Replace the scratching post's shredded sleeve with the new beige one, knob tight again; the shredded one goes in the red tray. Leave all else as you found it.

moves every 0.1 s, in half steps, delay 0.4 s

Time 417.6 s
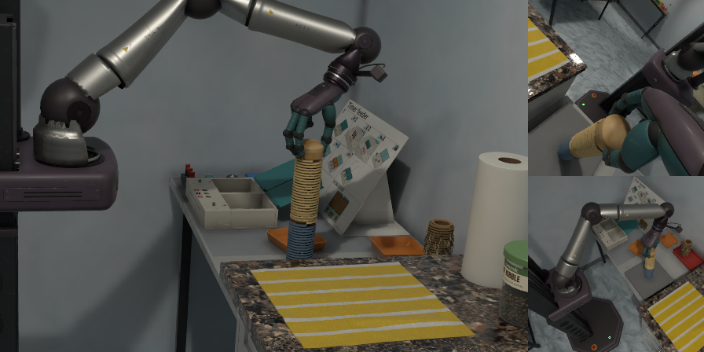C517 R532616678500600500412500453047t511515624i526576625m508579626r490543556l478542551e469546704

R499498496500500500500t501509499i500494500m500496499
R499496496t496499500i501499500m501503500
R499482496t496497500i501501500m501505500
R499466496500502498500t497495500i501503500m501506500
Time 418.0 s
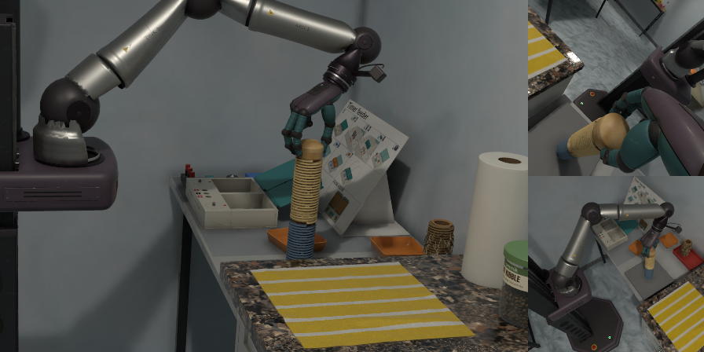C517 R531616679500600500411500454047t517516624i525579625m506577626r490543556l478542551e469546704

R494448497499500496500t500485499i499513499m500515499r500500503l500499503
R486438498499496492500t501485500i498516500r500498506
R475438497498488484500t502490500i498511500r500499504l501497504
R467444498497482474500t501497500i499503500m500502500r500497504l501498503
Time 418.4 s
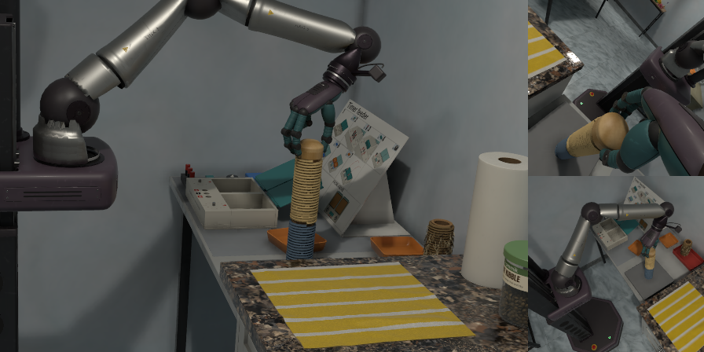C517 R531614679500600500411500454053t513513624i526580626m506581626r490543556l478542551e469545704

R461450497496478468500t501501500i499499500r500498504l501499503
R457452498496476468500
R457452496496476468500l500500502
R457454494494476469500r500501502l500500502
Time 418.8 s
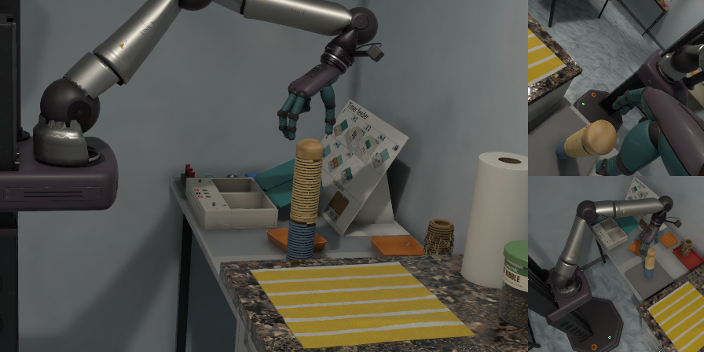C517 R530605679505600500413504452081t514498624i525595625m506595625r490542561l478540555e464540703

R457454494494476467500
R459456495496476468500
R461458495496476470500
R465464495496480472500
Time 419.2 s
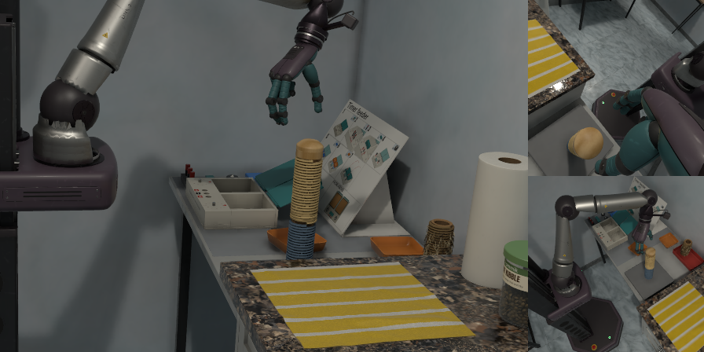C517 R523595678526596499424520438080t515499624i524595625m506595625r490540565l479539558e439524700

R477476495498486482500
R488488498
R498496498500498498500
hold
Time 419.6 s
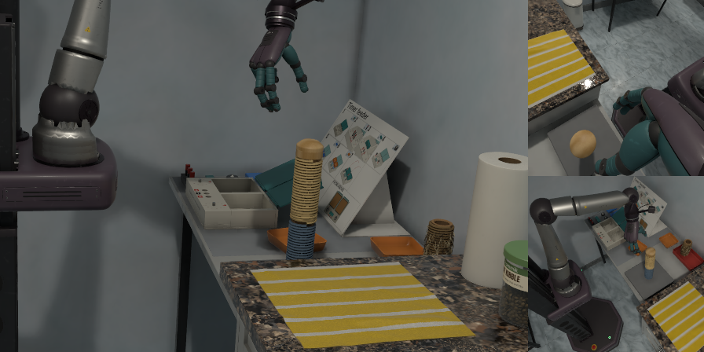C517 R517588678545589502440532427080t515499624i524595625m507595625r490540566l478539559e421516688

hold
hold
hold
R497500496
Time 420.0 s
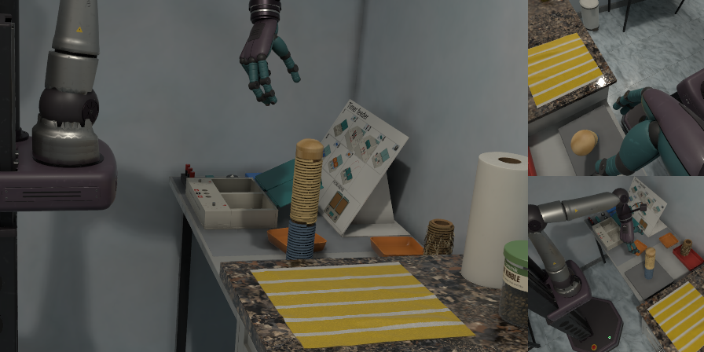C517 R515585678550587504445535424080t515499624i524595625m507595625r490540566l478539559e418515684

hold
hold
hold
hold
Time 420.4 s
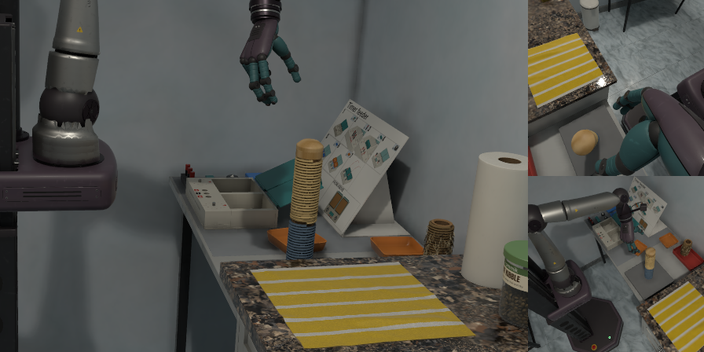C517 R515585678550587503445535424080t515499624i524595625m507595625r490540566l478539559e418515684

hold
hold
hold
hold
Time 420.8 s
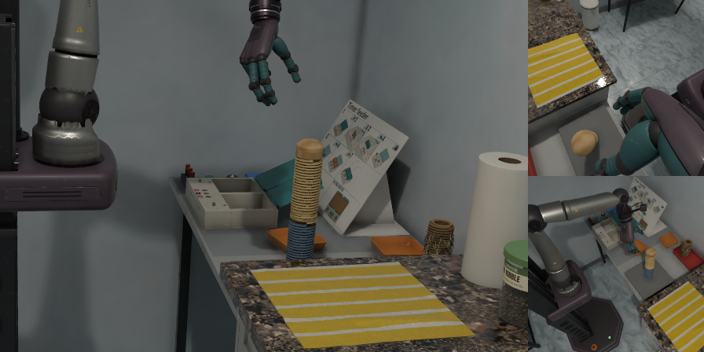C517 R515585678550587503445535424080t515499624i524595625m507595625r490540566l478539559e418515684

hold
hold
hold
hold
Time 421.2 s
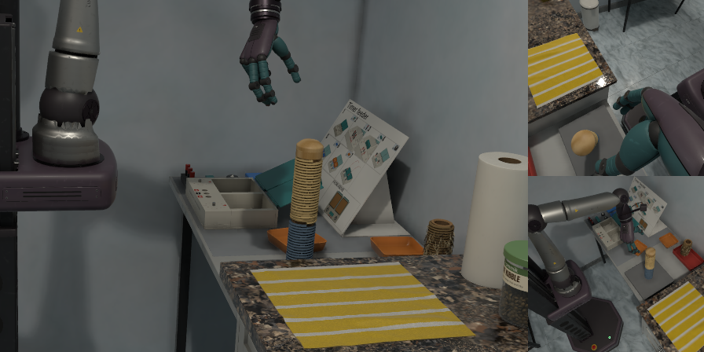C517 R515585678550587503445535424080t515499624i524595625m507595625r490540566l478539559e418515684

hold
hold
hold
hold
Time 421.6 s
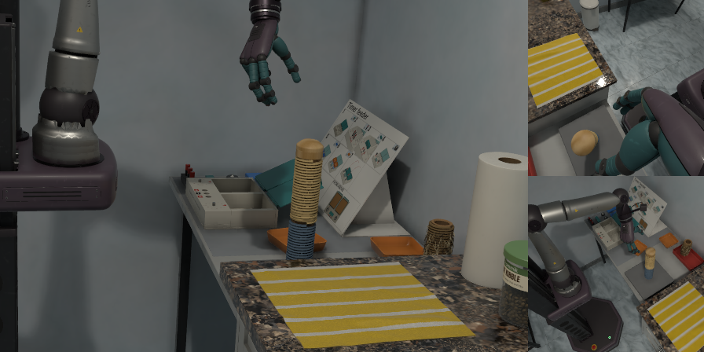C517 R515585678550587503445535424080t515499624i524595625m507595625r490540566l478539559e418515684

hold
hold
hold
hold
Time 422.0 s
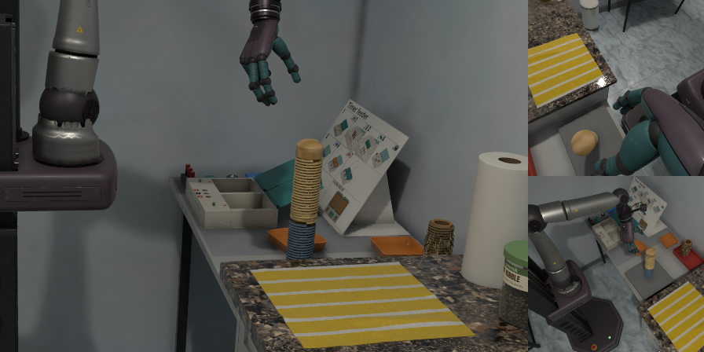C517 R515585678550587503445535424080t515499624i524595625m507595625r490540566l478539559e418515684

done
